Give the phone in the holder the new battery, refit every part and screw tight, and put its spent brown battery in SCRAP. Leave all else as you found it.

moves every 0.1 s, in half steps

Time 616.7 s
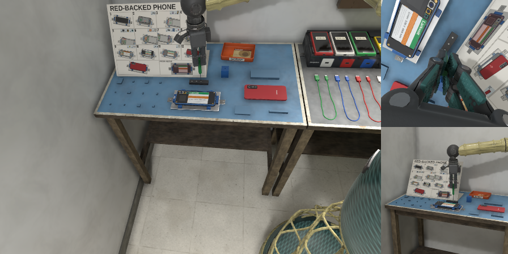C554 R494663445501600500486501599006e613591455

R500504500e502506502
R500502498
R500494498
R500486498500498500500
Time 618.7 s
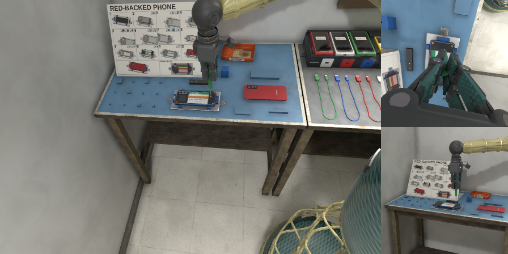C554 R503655415501600500473500404006e617591456

R511504463498418500500
R508510475498446498500
R505510488500472500500
R500504496500490500500
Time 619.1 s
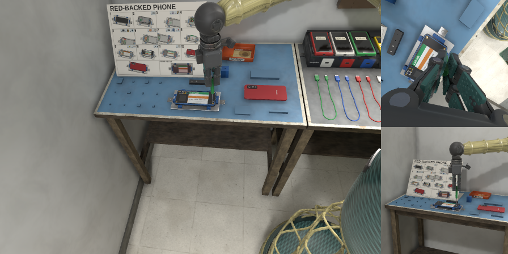C554 R505657409501600500518500402006e616592456

hold
hold
Re500506500
Re502524502
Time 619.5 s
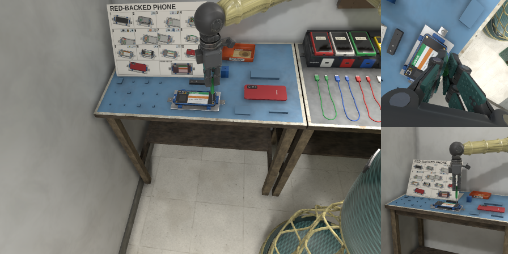C554 R505657409501600499517499402006e616592456

Re500538502
Re500542502
Re500542502
hold
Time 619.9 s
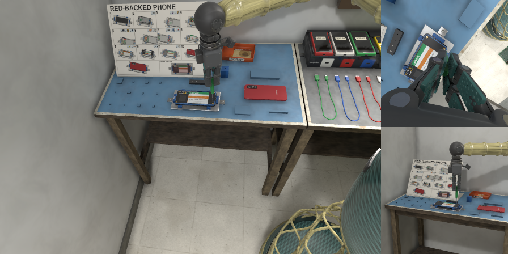C554 R505657409501600499517499402006e616600456

hold
hold
hold
R500504500
R500510502
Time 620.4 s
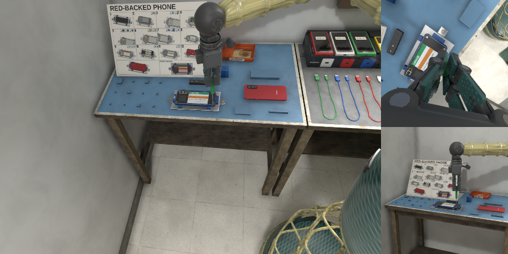C554 R505657409501600499517499402006e616601456

R500510502
R500508500
R500506498
R500508498
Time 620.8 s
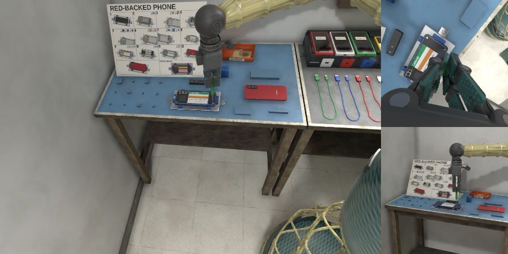C554 R505658410501600499517499402006e616602456

hold
hold
R500502500
R500498498
hold
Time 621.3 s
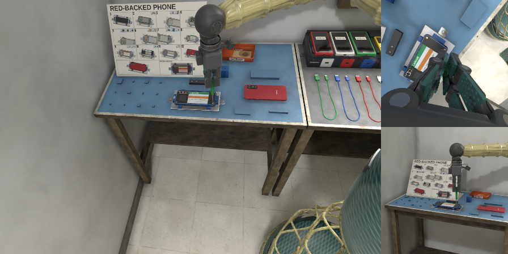C554 R505658410501600499517499402006e616602456

R500502498
R500506500
R498506500e500510500
hold
